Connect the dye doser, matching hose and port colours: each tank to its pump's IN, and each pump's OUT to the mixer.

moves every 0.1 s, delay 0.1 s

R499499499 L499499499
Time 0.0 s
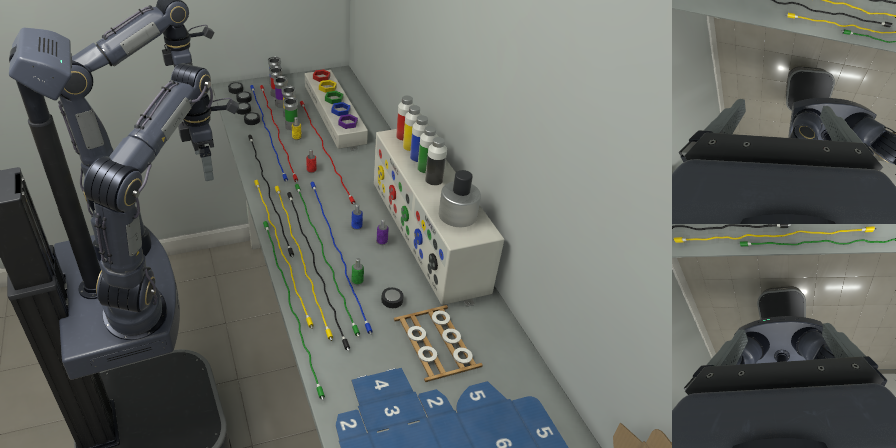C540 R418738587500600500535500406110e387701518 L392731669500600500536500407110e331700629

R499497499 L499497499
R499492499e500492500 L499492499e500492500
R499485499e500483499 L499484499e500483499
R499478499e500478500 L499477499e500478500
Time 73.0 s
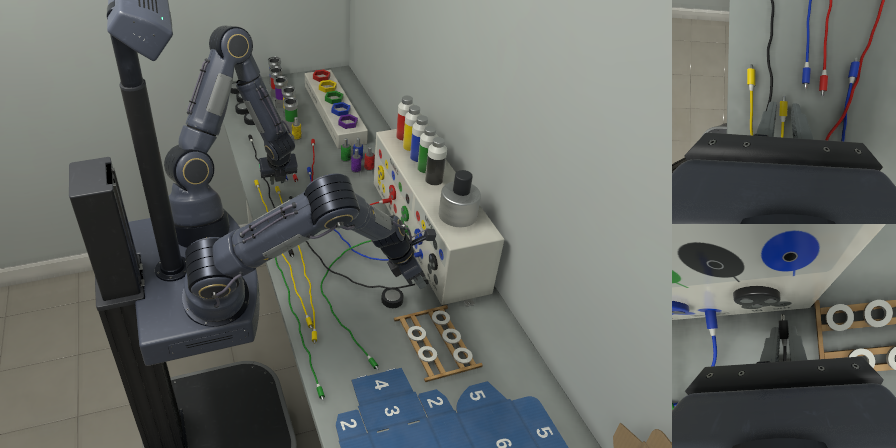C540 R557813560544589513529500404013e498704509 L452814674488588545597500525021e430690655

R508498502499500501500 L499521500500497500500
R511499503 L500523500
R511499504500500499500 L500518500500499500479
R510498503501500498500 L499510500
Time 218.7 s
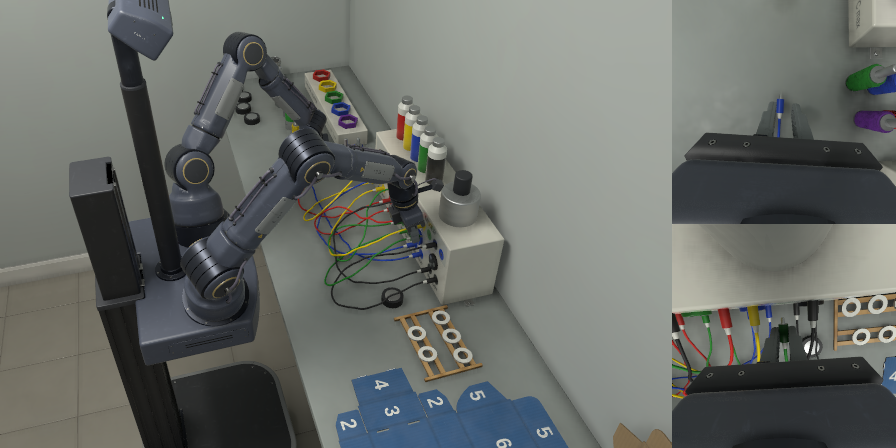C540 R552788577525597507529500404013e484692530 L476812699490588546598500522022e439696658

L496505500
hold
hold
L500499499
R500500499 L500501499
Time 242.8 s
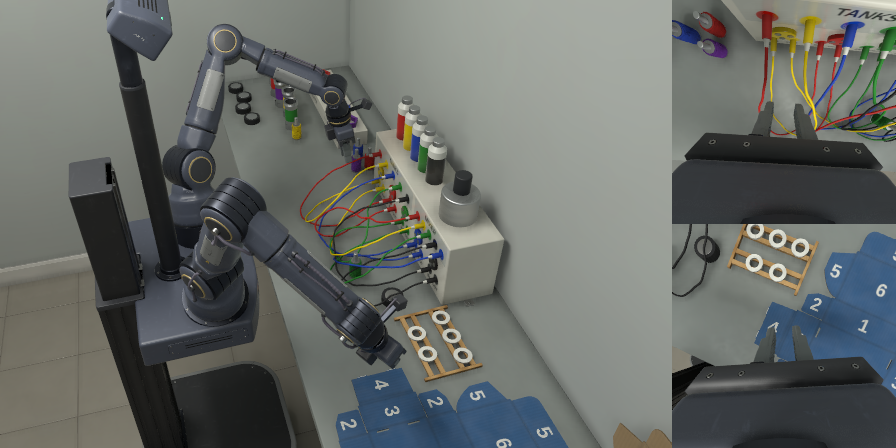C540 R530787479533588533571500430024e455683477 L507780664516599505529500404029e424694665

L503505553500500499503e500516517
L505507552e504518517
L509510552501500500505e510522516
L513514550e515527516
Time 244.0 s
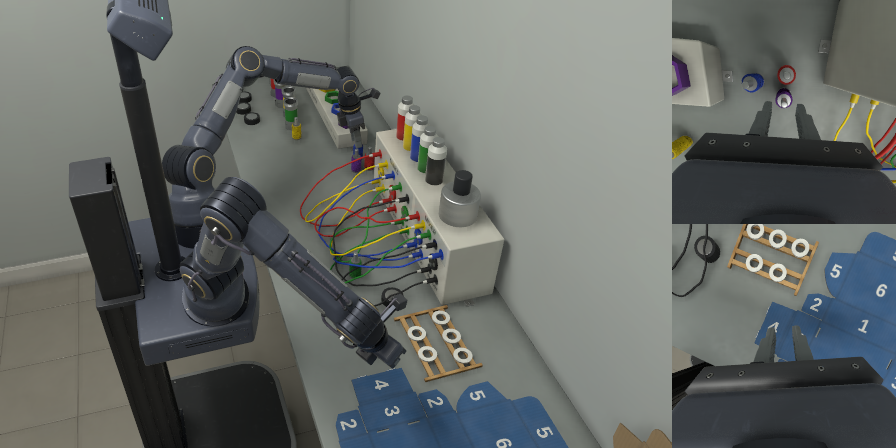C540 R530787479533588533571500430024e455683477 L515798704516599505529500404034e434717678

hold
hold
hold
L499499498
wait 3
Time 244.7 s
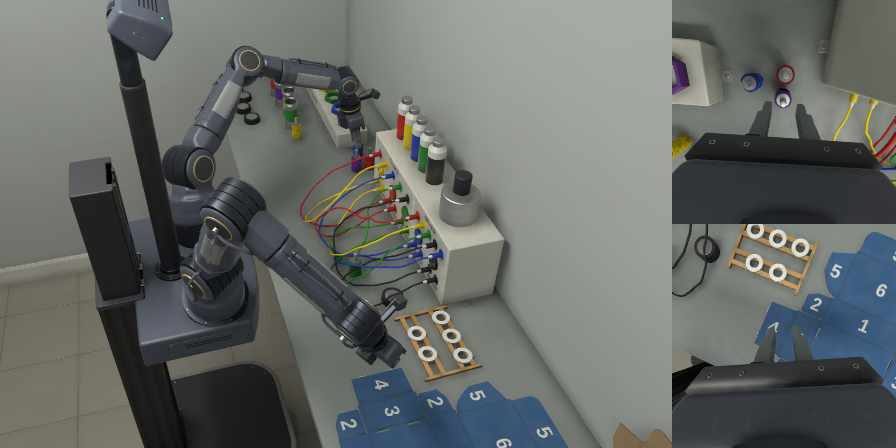C540 R530787479533588533571500430024e455683477 L515797703516599505529500404034e434716678

L499508500
L499517500
L499520500
L499518500500500499500
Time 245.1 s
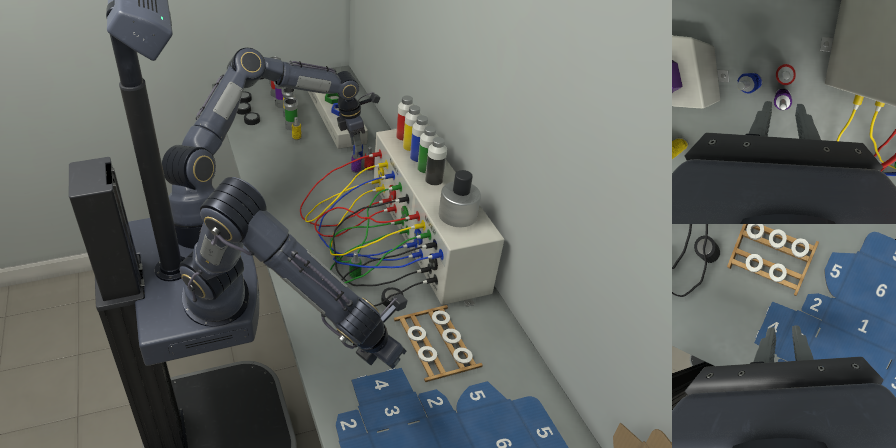C540 R530787479533588533571500430024e455683477 L516802703516599505529500404034e435718679

L498515500
L498512500
L499507500
hold
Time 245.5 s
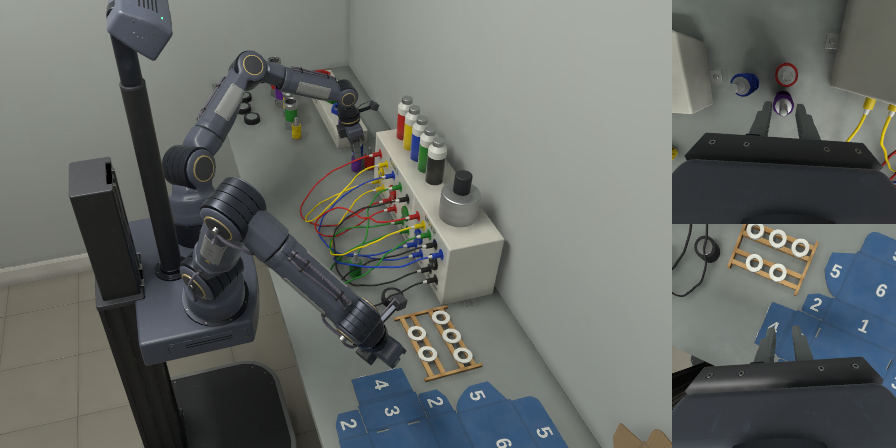C540 R530787479533588533571500430024e455683477 L515808703517598505529500404034e435721680

hold
L499499499500500500466
hold
hold
hold
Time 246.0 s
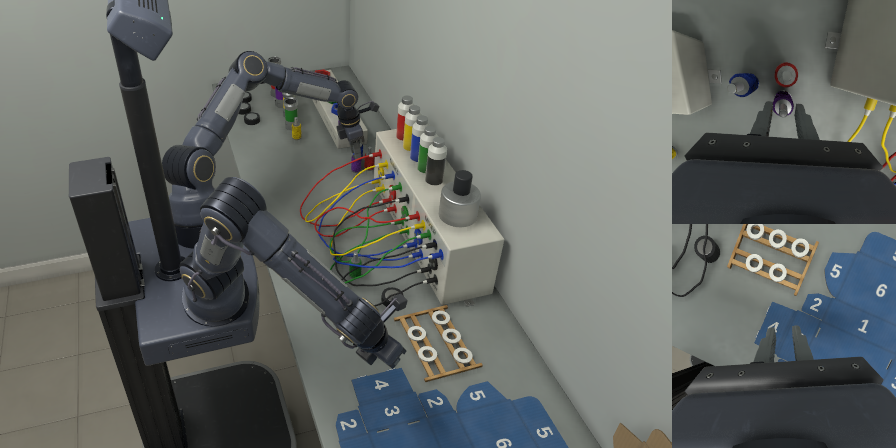C540 R530787479533588533571500430024e455683477 L515809703517598505529500404025e436721680

hold
hold
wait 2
L499486500
L499473500e495492498
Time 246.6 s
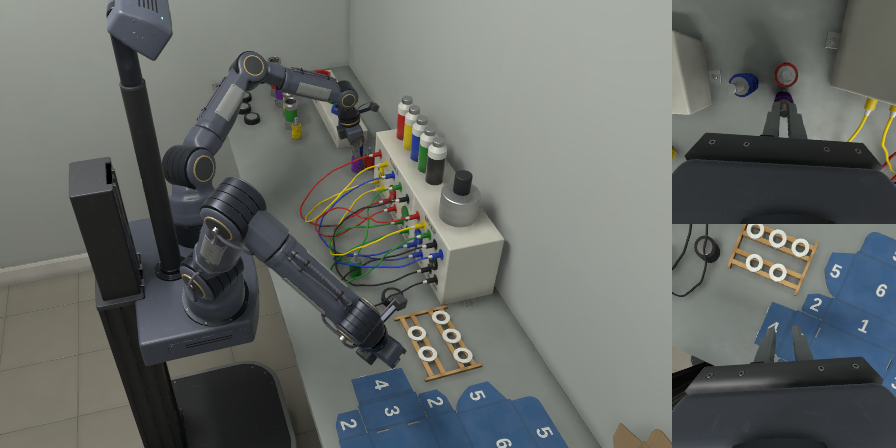C540 R530787479533588533571500430024e455683477 L515809703517598505529500404011e435720680

L499459500
L498453499
L498446495
L497448488
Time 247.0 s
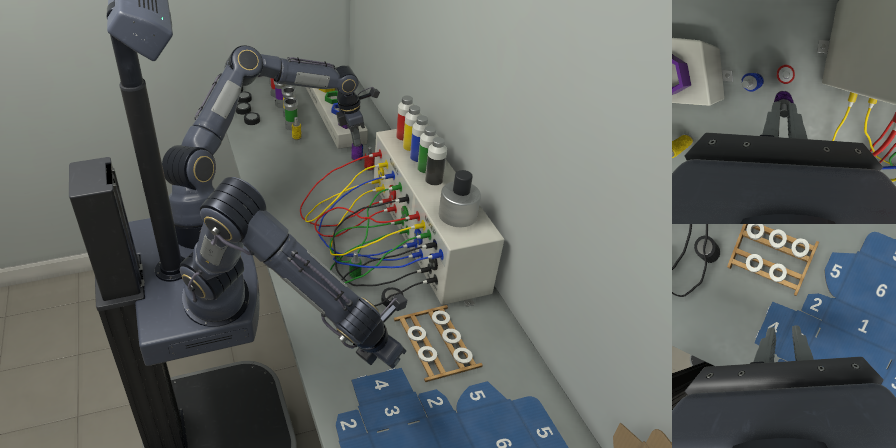C540 R530787479533588533571500430024e455683477 L515791703517598505529500404011e432712676

L494452478
L492458468
L494466460e489478487
L497472454
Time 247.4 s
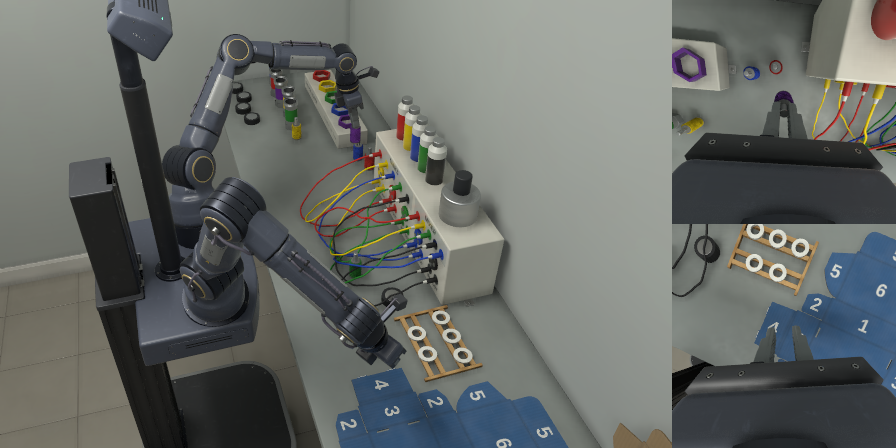C540 R530787479533588533571500430024e455683477 L513772693517598505529500404011e427701670

L501481452
L505486448
L508491448
L510494447
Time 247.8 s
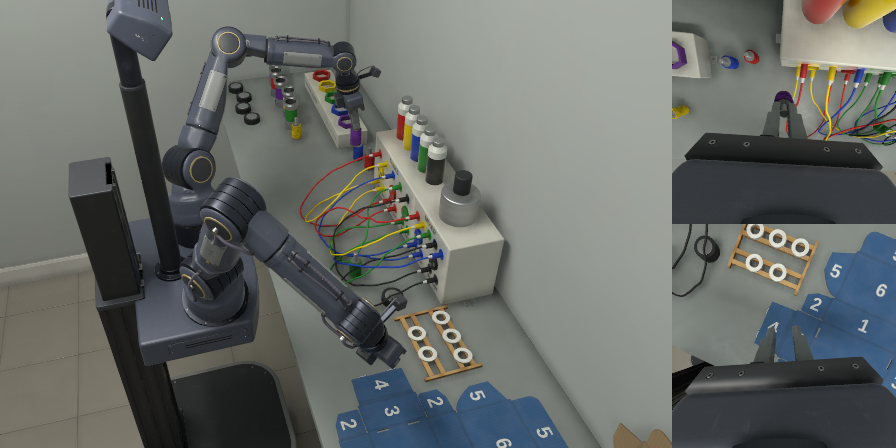C540 R530787479533588533571500430024e455683477 L515764672517598505529500404011e428695664

L511497449
L511499448499500500500e518500490
L512499449e520502490
L513500449e522503487
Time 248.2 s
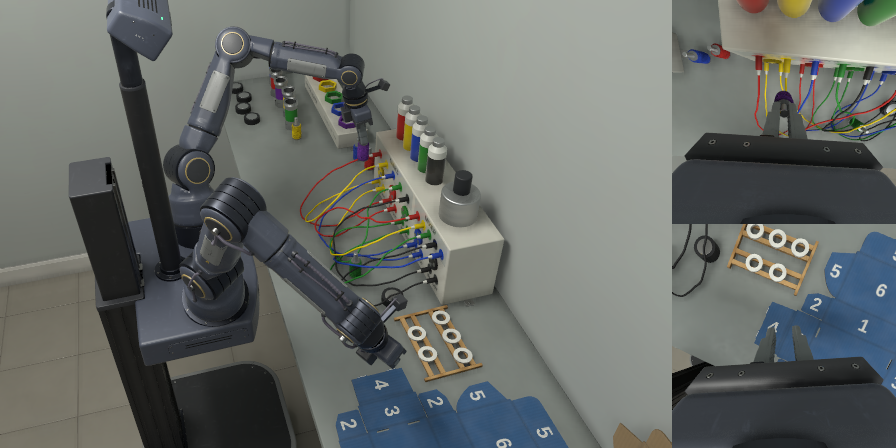C540 R530787479533588533571500430024e455683477 L520763649517598505529500404011e435694659

L514499448e525503484
L514500449e526504482
L515500450e527505480
L517500449e529507477
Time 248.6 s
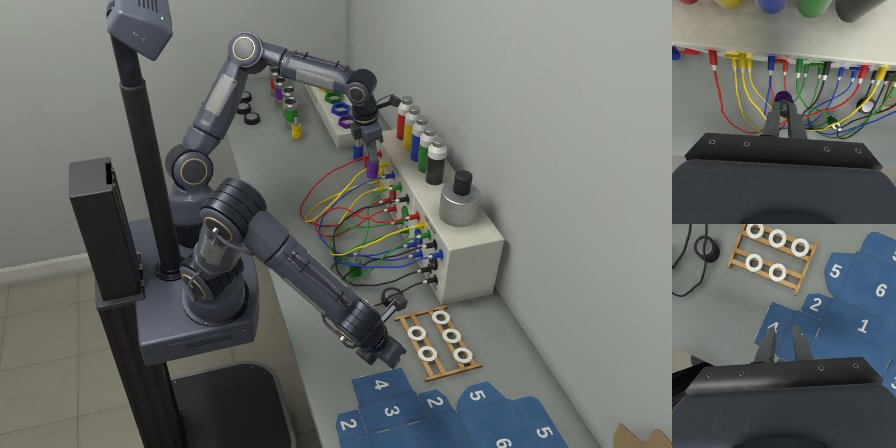C540 R530787479533588533571500430024e455683477 L527764627516599505529500404011e446696651

L518500451e530509475
L517503454
L514511463
L510519474
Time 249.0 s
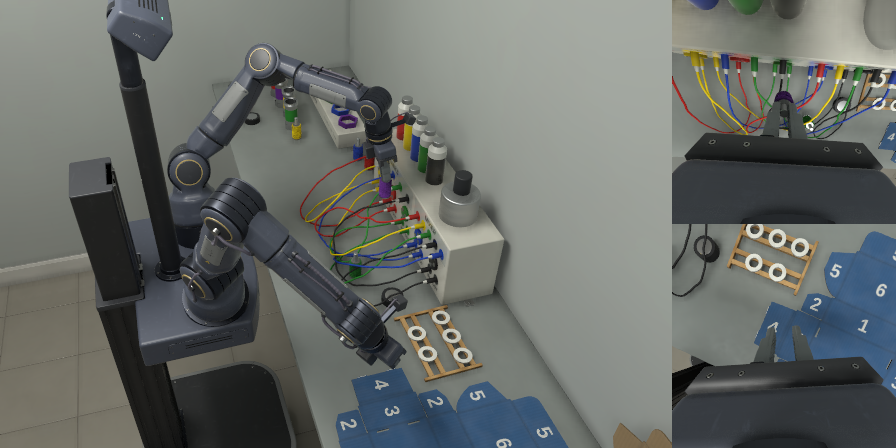C540 R530787478533588533571500430024e455683477 L534764609516599505529500404011e455699643

L504526488
L501530497
L499532500
L498532501e509513504
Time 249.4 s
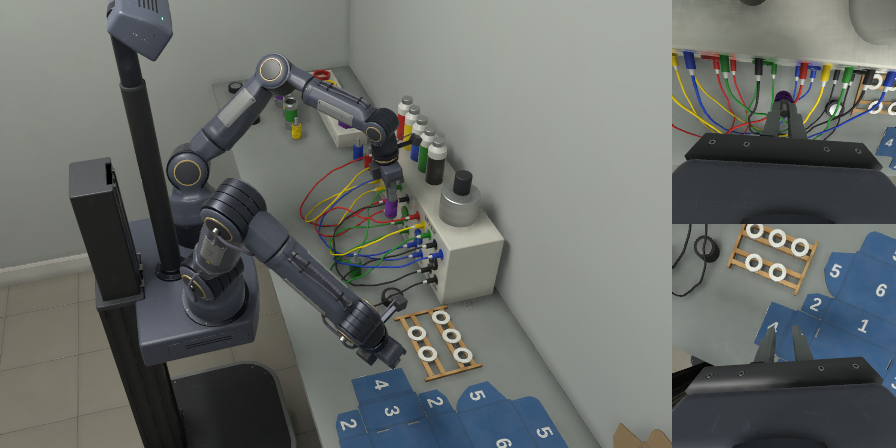C540 R530787478533588533571500430024e455683477 L537777602517598505529500404011e462704639

L498534501
L499533501
L499532500
L498532500
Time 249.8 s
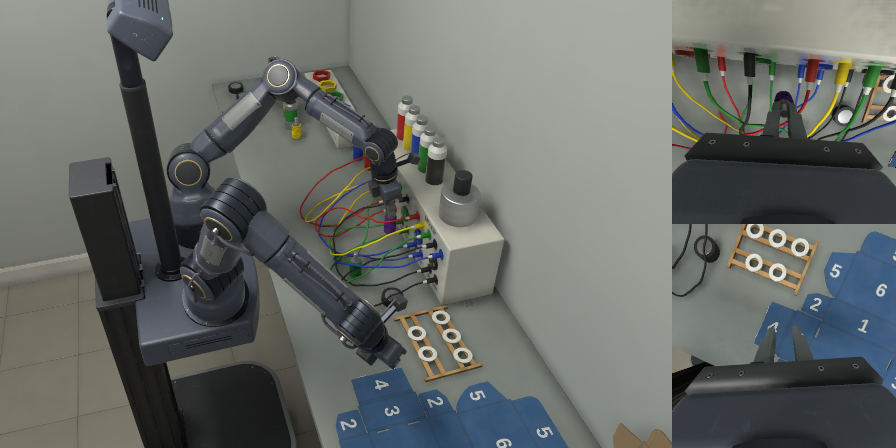C540 R530787478533588533571500430024e455683477 L537789602517598505529500404011e465708640

L498532501
L499530502
L498523503
L497515504
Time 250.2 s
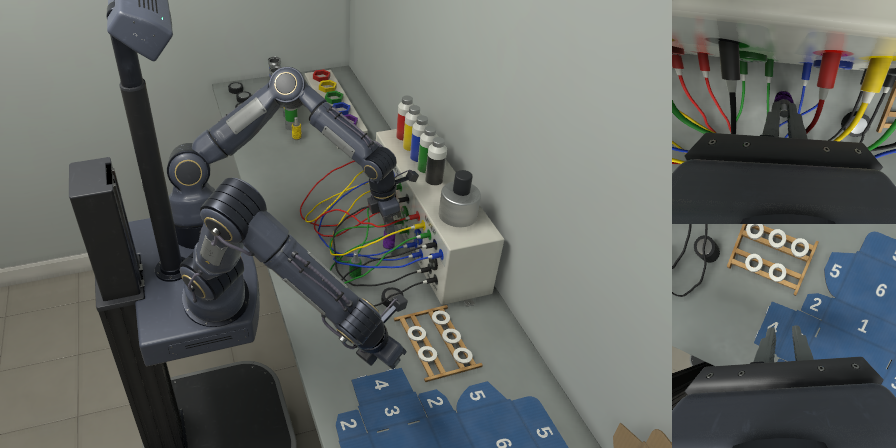C540 R530787478533588533571500430024e455683477 L537803602517598505529500404011e468713639

L497508506e502506505
L497506506
L498503504
hold
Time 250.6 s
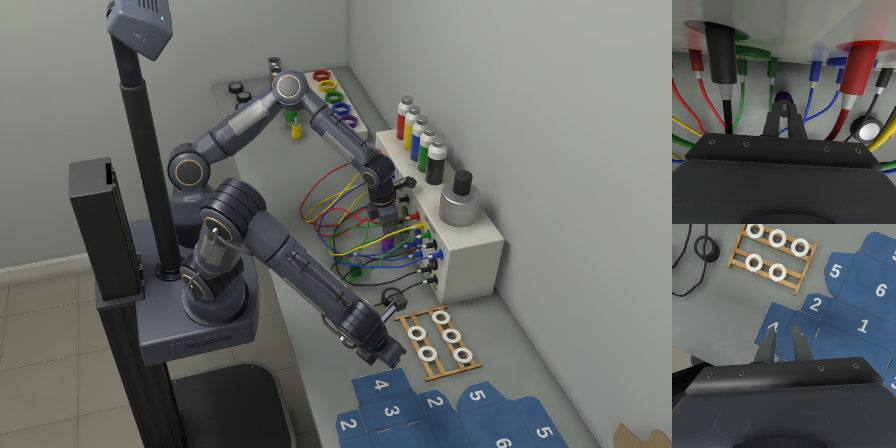C540 R530787478533588533571500430024e455683477 L536809604517598505529500404011e469715641

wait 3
L499499501
L499499502
hold
hold
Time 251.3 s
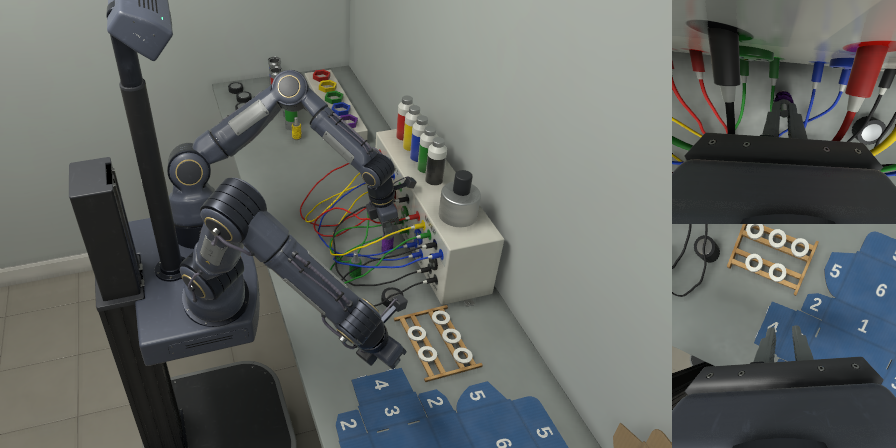C540 R530787478533588533571500430024e455683477 L536809604517598505529500404011e469715641

hold
L499499501500500500512
hold
hold
L498499500
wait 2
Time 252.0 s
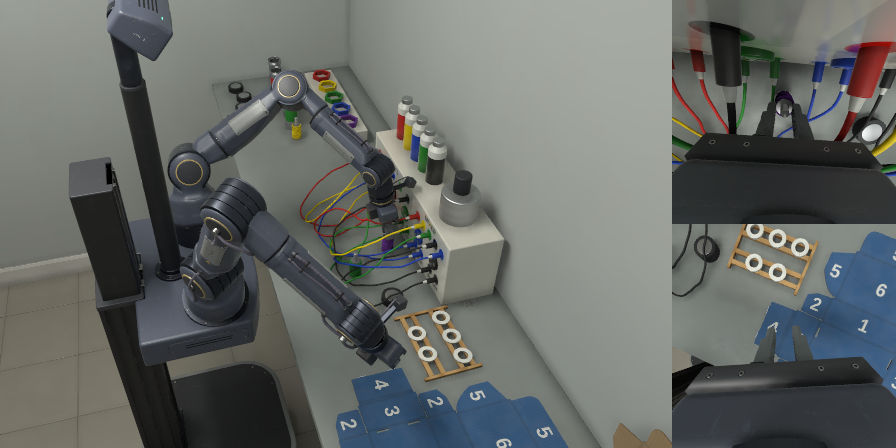C540 R530787478533588533571500430024e455683477 L536809604517598505529500404023e469715641

L499494501
L499484501
L499473500
L498466500
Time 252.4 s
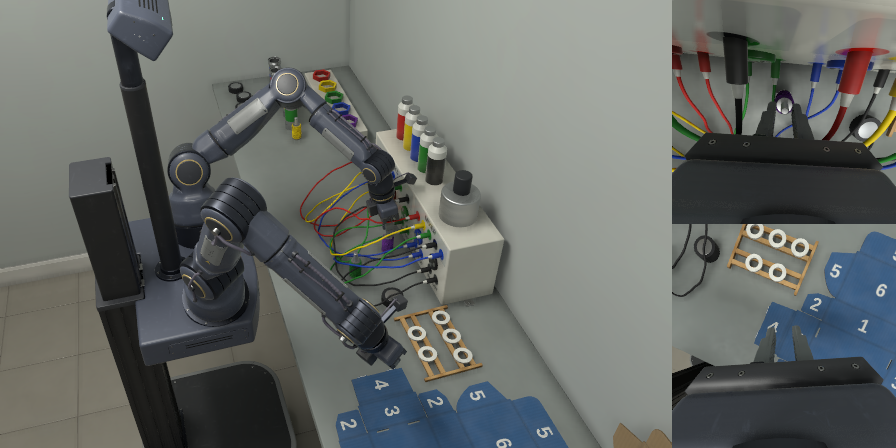C540 R530787478533588533571500430024e455683477 L536804604517598505529500404023e468714642

L499457501
L499451501e488484501
L495452508500500501500e486486505
L489461522499500503500
